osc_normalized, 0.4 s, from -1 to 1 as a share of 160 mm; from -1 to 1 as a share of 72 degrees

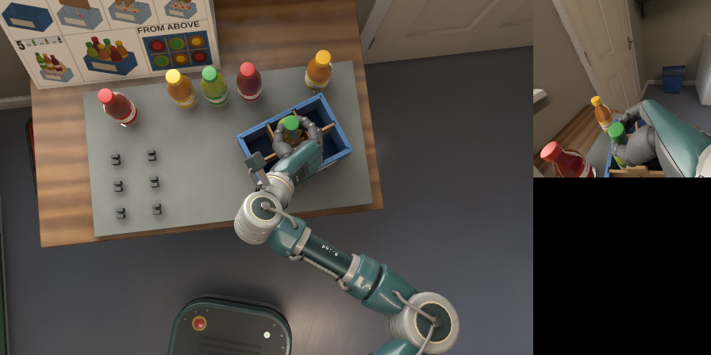R 659 -75 174, 70 31 -64, 40 -91 1, 21, tips 16 29 124, 23 64 125, 7 65 125, -10 43 56, -22 42 51. Base. Camera 451 -65 1155, 10 2 -99, 16 -99 0

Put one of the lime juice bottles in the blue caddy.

[0.004, 0.001, -0.025, 0.000, 0.000, 0.000, 0.51, -0.017, -0.126, 0.038, 0.008, 0.074, 0.018, 0.006, 0.071, 0.019, 0.000, 0.000, 0.000, 0.000, 0.000, 0.000, 0.000, 0.000, 0.000]
